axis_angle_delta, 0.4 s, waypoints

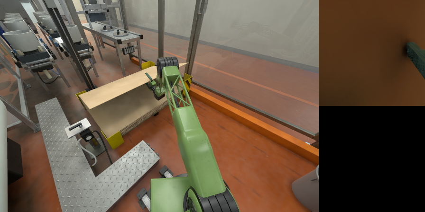R 1106 278 465, 70 57 44, 34 28 -90, 104. Base. Head -3 44. Camera 24 191 1089, 72 -4 -70, -5 -100 0

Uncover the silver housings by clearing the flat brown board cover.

position: 1.8 0.8 -1.1; rotation: 0.69 -0.72 -0.05 10.7
base: 0.0 0.0 -0.1
head: 0.8 0.2
